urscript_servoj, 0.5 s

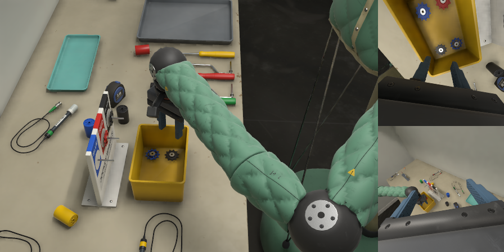R joints 41 71 -16 140 -109 57 30, 622 -269 1368, 74 53 -40, 57 -82 -3, 110. L joints 61 37 -78 113 65 -93 -67, 659 71 917, 0 0 -100, 64 -76 0, 46. Torso joints 789. Camera 782 883 1762, -15 -69 -71, -98 21 0
servoj([0.7080, 1.2381, -0.2867, 2.4482, -1.9006, 0.9913, 0.5220]) # right
rq_move(0) # right
servoj([1.0569, 0.6457, -1.3683, 1.9662, 1.1401, -1.6150, -1.1735]) # left
rq_move(148) # left
set_torso([0.789])

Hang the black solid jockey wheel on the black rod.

servoj([0.9887, 0.6293, -1.4107, 1.8953, 1.0569, -1.5341, -1.2048]) # left
